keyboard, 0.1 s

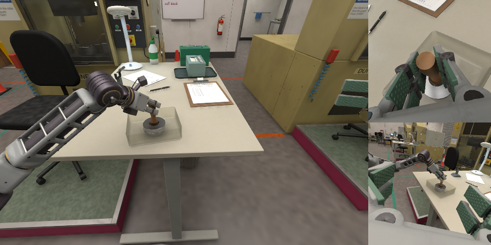R 285 131 234, -92 7 39, 39 14 91, 112. L -128 328 551, 36 64 68, 88 0 -47, 26. Camera 1517, 0 59 81, 100 0 0

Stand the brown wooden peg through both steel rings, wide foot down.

L> f3 w1 x26
